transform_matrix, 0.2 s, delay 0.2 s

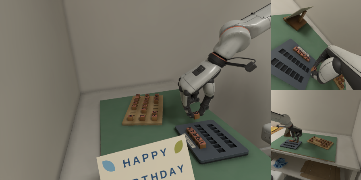R 505 -118 85, -11 -18 -98, 98 -15 -9, 5, tips 21 48 176, 22 84 178, 10 64 90, -15 60 80, -31 59 73. Base. Camera 890 456 431, -25 -91 -34, -95 30 -9
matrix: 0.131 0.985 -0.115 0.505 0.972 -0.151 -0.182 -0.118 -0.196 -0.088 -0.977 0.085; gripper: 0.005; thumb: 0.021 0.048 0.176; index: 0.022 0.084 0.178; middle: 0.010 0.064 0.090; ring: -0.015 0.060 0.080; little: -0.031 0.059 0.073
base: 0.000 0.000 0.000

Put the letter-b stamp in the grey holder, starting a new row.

matrix: 0.113 0.986 -0.126 0.502 0.976 -0.134 -0.171 -0.110 -0.185 -0.104 -0.977 0.079; gripper: 0.000; thumb: 0.023 0.066 0.170; index: 0.025 0.066 0.172; middle: 0.009 0.064 0.089; ring: -0.015 0.061 0.080; little: -0.031 0.059 0.072
